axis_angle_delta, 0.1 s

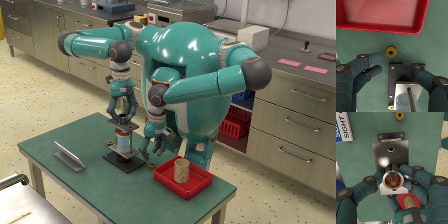R 415 6 181, 0 -1 -100, -98 20 0, 23, tips 0 -21 145, 12 20 146, -12 19 146. L 394 117 64, -2 -12 -99, 98 -18 0, 32, tips 0 25 145, 12 -24 147, -12 -24 147. Base. Camera 1246 704 763, -75 -47 -46, -54 84 3

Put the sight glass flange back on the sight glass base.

right position: 0.0 0.0 -0.4; rotation: 0.04 0.06 -1.00 0.2; gripper: 0.8; thumb: 0.0 1.8 -0.8; index: 0.0 -1.6 -0.6; middle: 0.0 -1.5 -0.6
left position: 0.0 0.0 0.0; gripper: 3.3; thumb: 0.0 0.1 0.0; index: 0.0 0.0 0.0; middle: 0.0 0.0 0.0
base: 0.0 0.0 0.0
